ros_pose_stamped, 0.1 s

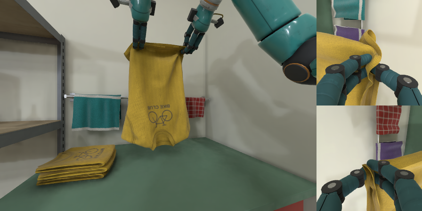R 606 -254 1350, 89 1 -46, -46 -2 -89, 0, tips 0 -5 145, 12 4 147, -12 6 147. L 609 -54 1344, 88 0 -47, 47 0 88, 0, tips 0 7 146, 12 -4 148, -12 -3 147. Base. Head -15 0. Camera 195 -23 1112, 97 -26 0, -26 -97 0
right_pose: {position: {x: 0.6063, y: -0.2537, z: 1.3502}, orientation: {x: -0.613, y: 0.597, z: -0.365, w: 0.368}}
right_gripper: {position: 0.0000}
right_thumb: {thumb_x: 0.0000, thumb_y: -0.0051, thumb_z: 0.1454}
right_index: {index_x: 0.0115, index_y: 0.0042, index_z: 0.1472}
right_middle: {middle_x: -0.0115, middle_y: 0.0059, middle_z: 0.1473}
left_pose: {position: {x: 0.6087, y: -0.0542, z: 1.3441}, orientation: {x: 0.607, y: 0.607, z: 0.361, w: 0.363}}
left_gripper: {position: 0.0000}
left_thumb: {thumb_x: 0.0000, thumb_y: 0.0072, thumb_z: 0.1462}
left_index: {index_x: 0.0115, index_y: -0.0037, index_z: 0.1477}
left_middle: {middle_x: -0.0115, middle_y: -0.0029, middle_z: 0.1475}
base: {forward: 0.0000, left: 0.0000, turn_left: 0.000}
head: {pan: -0.261, tilt: 0.000}

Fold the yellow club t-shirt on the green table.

right_pose: {position: {x: 0.6063, y: -0.2538, z: 1.3502}, orientation: {x: -0.610, y: 0.600, z: -0.367, w: 0.366}}
right_thumb: {thumb_x: 0.0000, thumb_y: 0.0179, thumb_z: 0.1319}
right_index: {index_x: 0.0115, index_y: -0.0148, index_z: 0.1369}
right_middle: {middle_x: -0.0115, middle_y: -0.0132, middle_z: 0.1370}
left_pose: {position: {x: 0.6085, y: -0.0537, z: 1.3440}, orientation: {x: 0.607, y: 0.607, z: 0.362, w: 0.364}}
left_thumb: {thumb_x: 0.0000, thumb_y: -0.0174, thumb_z: 0.1319}
left_index: {index_x: 0.0115, index_y: 0.0170, index_z: 0.1368}
left_middle: {middle_x: -0.0115, middle_y: 0.0163, middle_z: 0.1373}
base: {forward: -0.0001, left: 0.0001, turn_left: 0.000}
head: {pan: -0.260, tilt: 0.000}
